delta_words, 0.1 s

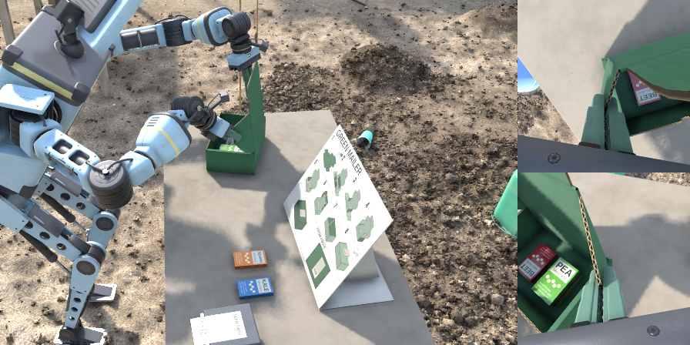R -56 987 1572, 62 68 40, 61 -9 -79, 2. L -16 959 1851, 22 97 -9, -62 7 -78, 2. Base. Camera 1948, 1 58 81, 100 -1 0

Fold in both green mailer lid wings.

R left 11 down 4 away 18 tipaway 2 cw 17 tipright 2 close 2 L left 9 down 3 near 7 tipnear 2 ccw 10 tipright 2 close 2 B500500500
